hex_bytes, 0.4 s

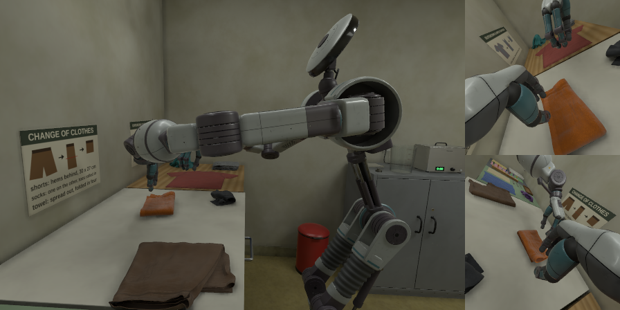R -213 286 1318, -12 98 -17, -58 -21 -79, 40, tips 22 28 153, 30 89 154, 6 89 154. L -357 330 1132, -3 99 14, 14 14 -98, 35, tips 21 -30 153, 30 -86 155, 6 -86 154. Base. Camera 1291, 0 16 99, 100 -2 0

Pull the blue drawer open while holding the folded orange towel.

9217567586B96F9B02A9780080080080080080080080080088F9FE84E9307E97CFB36800800800800800800800800800800800800
